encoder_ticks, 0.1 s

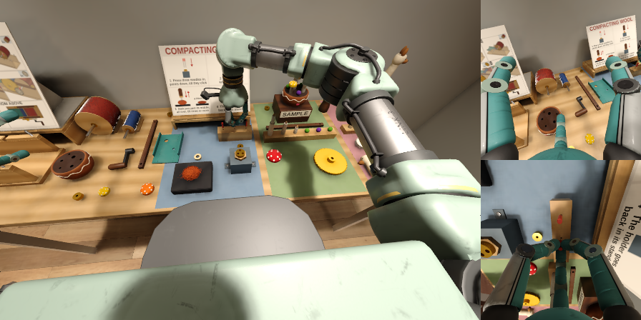R joints 94 11 -92 75 129 -109 128, 560 -23 87, 0 0 -100, 86 -51 0, 2, tips 0 -10 146, 8 4 146, -8 4 146. L joints 0 46 64 129 -124 99 -106, 384 480 271, 95 -24 -20, -16 -92 35, 142, tips 0 82 147, 71 -41 147, -71 -41 147. Torso joints 274. Base. Head -5 55. Camera 97 -4 498, 57 -5 -82, -9 -100 0
3122,2179,997,2896,3519,812,3509,2,0,-10,146,8,4,146,-8,4,146,2047,2568,2776,3519,639,3173,842,142,0,82,147,71,-41,147,-71,-41,147,274,0,0,2048,1990,2671

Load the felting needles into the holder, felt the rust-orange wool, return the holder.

3129,2178,997,2895,3527,807,3511,0,0,-2,142,-2,-2,140,2,-2,140,2047,2568,2776,3519,639,3173,842,142,0,82,147,71,-41,147,-71,-41,147,274,0,0,2048,1990,2671
